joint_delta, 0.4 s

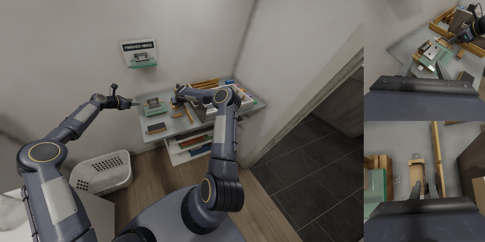R joints 28 53 29 67 116 -37 30, 704 -368 33, 53 -9 -84, -18 -98 0, 20. L joints -1 68 32 45 -3 40 122, 736 -73 152, 39 -74 -55, -88 -47 0, 60. Torso joints 542. Base. Head -29 48. Camera 44 -40 654, 58 -33 -74, -49 -87 0

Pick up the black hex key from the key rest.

R500515495490494507500500 B500500500
